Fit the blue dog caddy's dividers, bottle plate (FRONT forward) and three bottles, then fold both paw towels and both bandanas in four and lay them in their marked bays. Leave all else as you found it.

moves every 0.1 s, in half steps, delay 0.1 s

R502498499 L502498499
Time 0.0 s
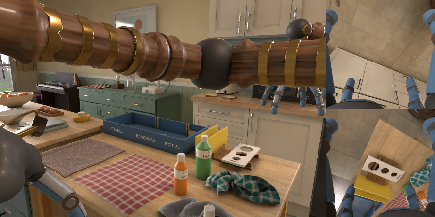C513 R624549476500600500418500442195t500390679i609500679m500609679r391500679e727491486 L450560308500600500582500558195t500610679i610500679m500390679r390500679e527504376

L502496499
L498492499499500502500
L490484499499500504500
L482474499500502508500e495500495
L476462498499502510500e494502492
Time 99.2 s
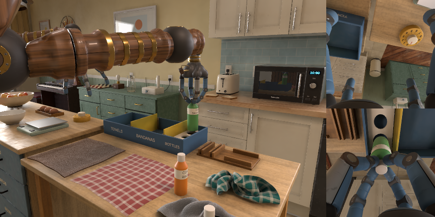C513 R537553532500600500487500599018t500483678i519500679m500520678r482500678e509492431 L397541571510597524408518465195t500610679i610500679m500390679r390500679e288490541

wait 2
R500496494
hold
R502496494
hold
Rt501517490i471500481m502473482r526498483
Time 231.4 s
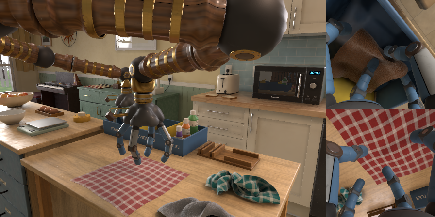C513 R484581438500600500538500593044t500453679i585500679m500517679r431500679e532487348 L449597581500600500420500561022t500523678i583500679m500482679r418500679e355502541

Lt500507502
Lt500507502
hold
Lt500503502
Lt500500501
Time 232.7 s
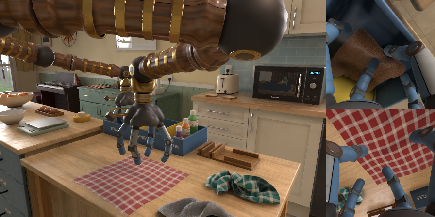C513 R484581438500600500538500593044t500453679i585500679m500517679r431500679e532487348 L448595582500600500420500561024t500524679i583500679m500481679r418500679e354501542

L491484504
L491482504
L488480505
L488476507
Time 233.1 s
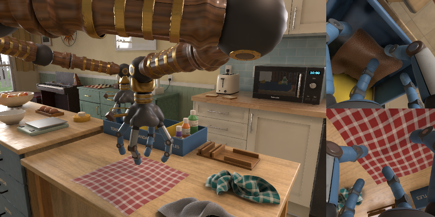C513 R484581438500600500538500593044t500453679i585500679m500517679r431500679e532487348 L446591584500600500420500561024t500524679i583500679m500481679r418500679e352499543

L488476507
L488474505
L489468501
L492460500e501476504
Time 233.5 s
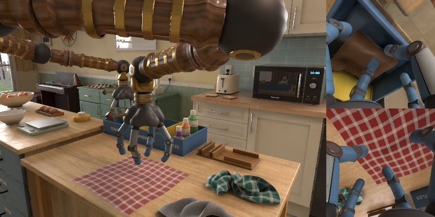C513 R484581438500600500538500593044t500453679i585500679m500517679r431500679e532487348 L444586585500600500420500561024t500524679i583500679m500481679r418500679e349496544

L493454496
L495448495
L496446493
L496446493
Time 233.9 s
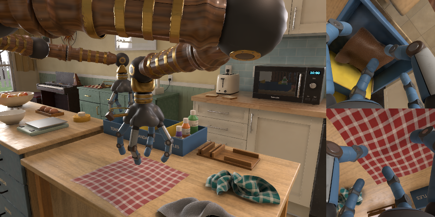C513 R484581438500600500538500593044t500453679i585500679m500517679r431500679e532487348 L443575584500600500420500561024t500524679i583500679m500481679r418500679e347490545

L496448493
L495450495e508474502
L497464495e510480501
L497478495e506488500
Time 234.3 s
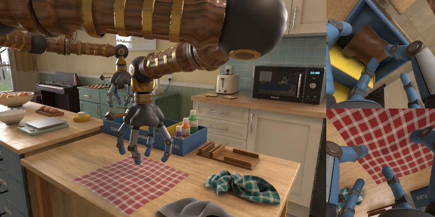C513 R484581438500600500538500593044t500453679i585500679m500517679r431500679e532487348 L443565583500600500420500560024t500524679i583500679m500481679r418500679e345485546

L497490497
hold
hold
Rt500502500i505500500m500503500r497500500
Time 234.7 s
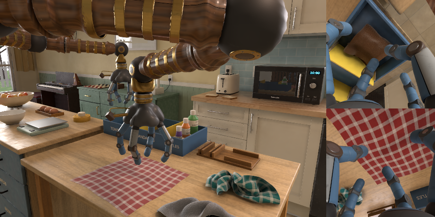C513 R484581438500600500538500593044t500453679i585500679m500517679r431500679e532487348 L443564583500600500420500561024t500524679i583500679m500481679r418500679e345484546

Rt500505500i510500499m500507500
Ri516500497
Ri516500497m500507500
Ri516500496m500507500
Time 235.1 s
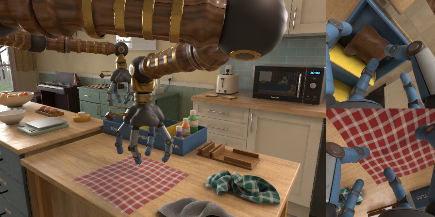C513 R484581438500600500538500593046t500458679i599500677m500524678r428500679e532487348 L443564583500600500420500561024t500524679i583500679m500481679r418500679e345484546

Ri516500495m500507500
Ri516500494m500507499
Ri515500494m500507500
Ri514500493m500508500
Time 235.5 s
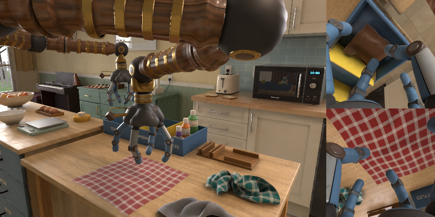C513 R484581438500600500538500593054t500458679i618500671m500531678r428500679e532487348 L443564583500600500420500561024t500524679i583500679m500481679r418500679e345484546

Ri511500495m500510501
Ri509500496m500508501
Ri506500497
Ri506500497
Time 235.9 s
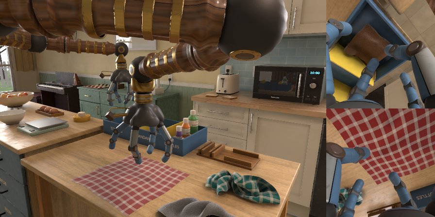C513 R484581438500600500538500593063t500458679i629500666m500540679r428500679e532487348 L443564583500600500420500561024t500524679i583500679m500481679r418500679e345484546

Ri505500497 Lt500510499i510500500m500493500r510500500
Ri505500498 Li516500497
Ri505500498 Lt500512500i516500497m500493500
Ri505500498 Lt500511501i516500496m500493500
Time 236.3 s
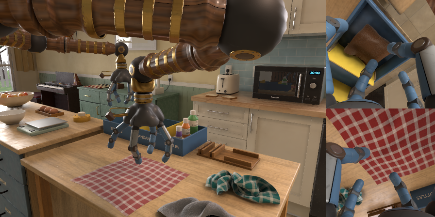C513 R484581438500600500538500593064t500458679i636500663m500541679r428500679e532487348 L443564583500600500420500561040t500534678i596500677m500475679r426500679e345484546

Ri504500498 Li516500496m500493500
Li516500495m500493500
Li515500494m500493499
Li515500493m500493499
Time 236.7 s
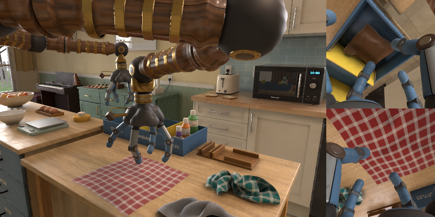C513 R484581438500600500538500593064t500458679i640500661m500541679r428500679e532487348 L443564583500600500420500561056t500542679i615500672m500467679r427500679e345484546

Li514500494m500492500
Li510500495m500493501
Li508500497
Li506500497
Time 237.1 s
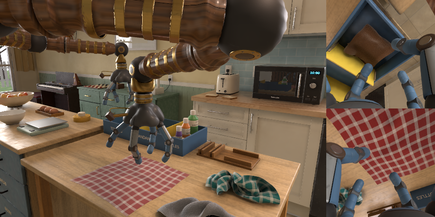C513 R484581438500600500538500593064t500458679i640500661m500541679r428500679e532487348 L443564583500600500420500561063t500542679i629500666m500459679r427500679e345484546

Li506500498
L499498498i506500497
L498498491500498500500i505500497
R499500498500502500500 L499498479500494500500i505500497
